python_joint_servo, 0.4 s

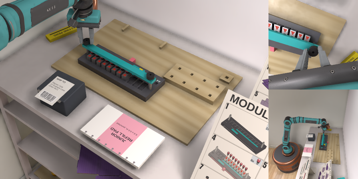R joints -5 14 87 0 79 -23, 796 58 924, 0 0 -100, -46 89 0, 27. Camera -61 -721 1820, 59 39 -71, 55 -84 -1
arm.servo_j([-0.079, 0.242, 1.512, 0.000, 1.384, -0.395])
arm.gripper.move(0.027)

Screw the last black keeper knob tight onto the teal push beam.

arm.servo_j([-0.079, 0.242, 1.512, 0.000, 1.384, 0.606])
arm.gripper.move(0.025)
